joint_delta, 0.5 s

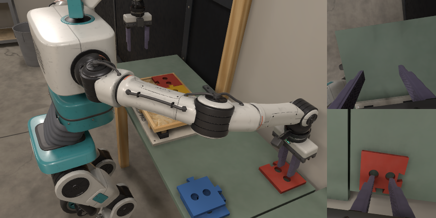R joints 97 61 -113 59 -79 65 2, 561 -549 29, 21 -2 -98, 11 99 0, 34. L joints 118 63 -114 110 -78 88 -52, 422 314 131, 0 0 -100, 99 -11 0, 80. Torso joints 318. Base. Camera -125 -842 707, 42 68 -60, 87 -50 5

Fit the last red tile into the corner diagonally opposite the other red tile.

R484508498513497480505500 B500500500
